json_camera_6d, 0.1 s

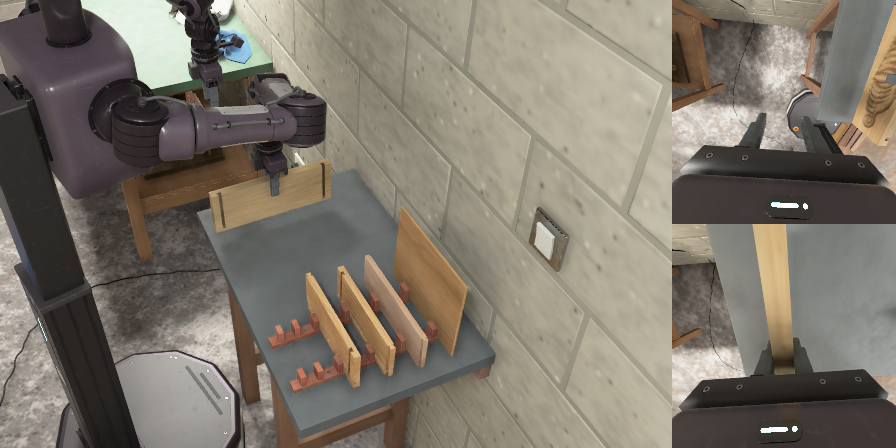R -159 -91 1848, 0 74 67, 43 61 -67, 22. L -322 -321 1915, 0 74 67, 41 61 -68, 50. Base. Camera 1286, 0 -74 -67
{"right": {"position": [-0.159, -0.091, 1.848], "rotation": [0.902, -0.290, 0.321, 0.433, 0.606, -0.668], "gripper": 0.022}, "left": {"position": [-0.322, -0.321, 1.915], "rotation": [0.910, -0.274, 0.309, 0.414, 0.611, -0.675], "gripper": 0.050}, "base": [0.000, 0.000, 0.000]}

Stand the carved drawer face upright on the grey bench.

{"right": {"position": [-0.159, -0.089, 1.855], "rotation": [0.906, -0.287, 0.312, 0.424, 0.613, -0.667], "gripper": 0.000}, "left": {"position": [-0.322, -0.321, 1.914], "rotation": [0.910, -0.275, 0.309, 0.414, 0.611, -0.675], "gripper": 0.050}, "base": [0.000, 0.000, 0.000]}
